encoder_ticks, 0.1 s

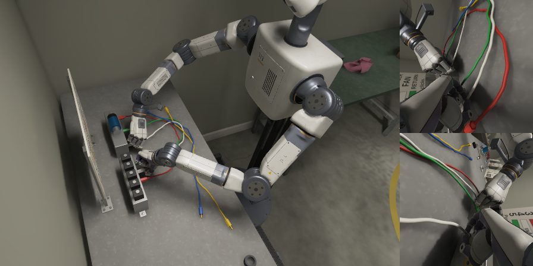R joints 44 40 -63 80 83 -39 -80, 611 -154 35, 49 1 -87, -2 100 0, 0, tips 18 36 105, 19 54 107, 7 44 67, -10 41 59, -22 41 53. L joints 37 13 -50 79 41 -54 -60, 607 -6 35, 51 11 -85, -1 99 12, 0, tips 18 -37 105, 19 -55 107, 7 -44 66, -10 -42 59, -21 -40 53. Torso joints 831. Base. Camera 716 612 1026, -32 -56 -76, -91 40 9
2552,2499,1327,2963,2995,1608,1140,0,18,36,105,19,54,107,7,44,67,-10,41,59,-22,41,53,2464,2199,1480,2942,2518,1436,1367,0,18,-37,105,19,-55,107,7,-44,66,-10,-42,59,-21,-40,53,831,0,0,2048

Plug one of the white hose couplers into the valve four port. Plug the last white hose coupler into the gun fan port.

2554,2496,1327,2958,2997,1607,1137,5,17,33,106,18,62,107,6,44,73,-10,40,66,-21,39,58,2467,2197,1480,2936,2521,1438,1365,5,17,-33,107,18,-62,107,7,-44,74,-10,-40,66,-21,-39,59,831,0,0,2048
